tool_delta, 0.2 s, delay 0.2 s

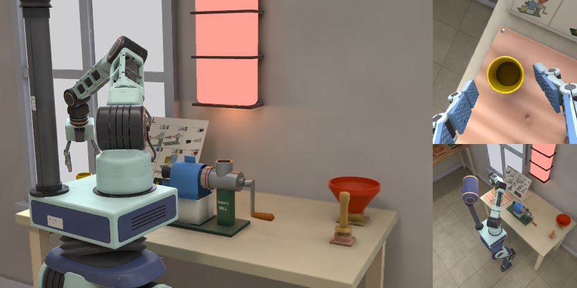R -487 455 1885, -7 94 34, 98 0 20, 81. Base. Camera 573, 0 20 98, 100 1 0

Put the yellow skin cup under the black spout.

R493501535 B500500500
